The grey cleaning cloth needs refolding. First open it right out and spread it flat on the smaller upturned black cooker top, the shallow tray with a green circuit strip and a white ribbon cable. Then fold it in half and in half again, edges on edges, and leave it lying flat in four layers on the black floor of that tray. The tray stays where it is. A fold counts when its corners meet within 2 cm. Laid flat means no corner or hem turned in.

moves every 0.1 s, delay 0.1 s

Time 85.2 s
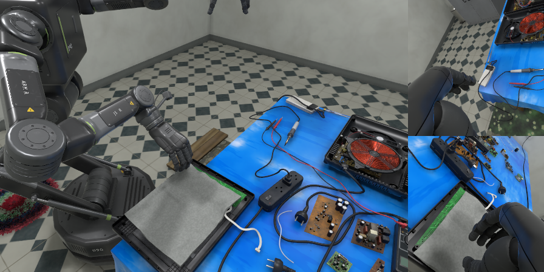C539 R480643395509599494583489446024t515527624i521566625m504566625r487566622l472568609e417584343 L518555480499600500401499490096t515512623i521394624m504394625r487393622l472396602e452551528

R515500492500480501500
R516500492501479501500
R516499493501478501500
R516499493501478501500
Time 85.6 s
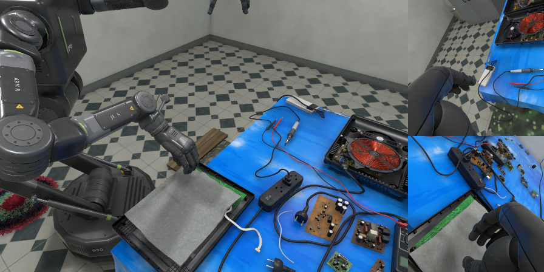C539 R485644393508600496593491465024t515527624i521566625m504566625r487566622l473568609e414579339 L518555480499600500401500490096t515512623i521394624m504394625r487393622l472396602e452551528

R516500493500479500500
R516500492500479500500e495485494
R515501493501479501500e497488496
R515500492501479501500e498490497
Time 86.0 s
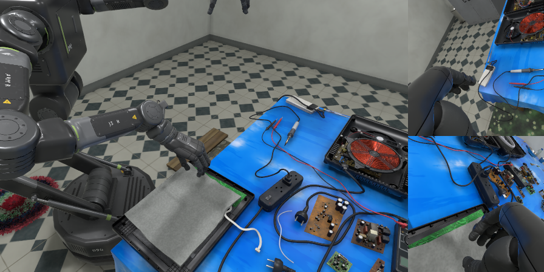C539 R491644390508600499599492493024t515527624i521566625m504566625r487566622l473568609e411574337 L518555480499600500401500490096t515512623i521394624m504394625r487393622l472396602e452551528

R514502494501479501500e501494499
R514502494500479500500
R514504494500479500500
R513504494500478500500
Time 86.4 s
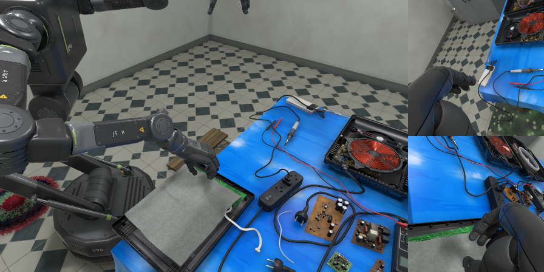C539 R497645387506600502598494520024t515527624i521566625m504566625r487566622l473568609e411571336 L518555480499600500401500490096t515512623i521394624m504394625r487393622l472396602e452551528

R513504495500478500500
R513504495499478500500
R513506495499479500500
R513506495499479500500
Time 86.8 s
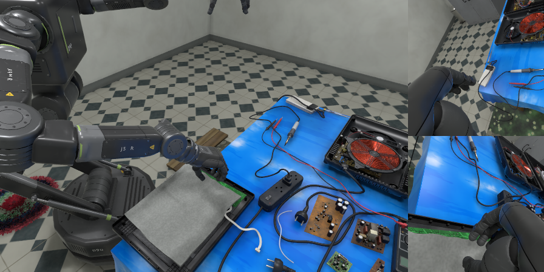C539 R502647385505600503588494547024t515527624i521566625m504566625r487566622l473568609e415571338 L518555480500600500401500490096t515512623i521394624m504394625r487393622l472396602e452551528

R512508496500480500500
R510509497500481500500
R507513498500483500500
R505515498500485500500
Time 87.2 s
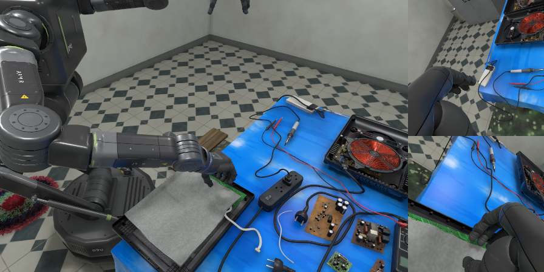C539 R507651383504600504574495568024t515527624i521566625m504566625r487566622l473568609e420575341 L518555480499600500401500490096t515512623i521394624m504394625r487393622l472396602e452551528

R503511500500490500500
R501504500
hold
hold
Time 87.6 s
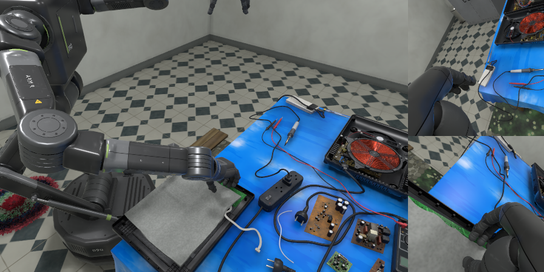C539 R509655382503600504563495577024t515527624i521566625m504566625r487566622l473568609e424580345 L518555480499600500401499490096t515512623i521394624m504394625r487393622l472396602e452551528

hold
hold
R499502501500500499500
R499506501
R499507501
